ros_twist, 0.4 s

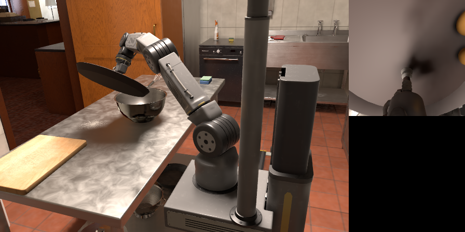R 568 -235 227, 17 57 -81, -58 -60 -55, 0. Base. Camera -128 840 580, 34 -86 -38, -94 -35 -5

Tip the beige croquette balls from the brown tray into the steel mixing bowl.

twist: {linear: {x: 0.079, y: -0.093, z: 0.042}, angular: {x: 0.46, y: -0.25, z: -0.72}}
gripper: {position: 0.000}
cmd_vel: {linear: {x: 0.000, y: 0.000}, angular: {z: 0.000}}
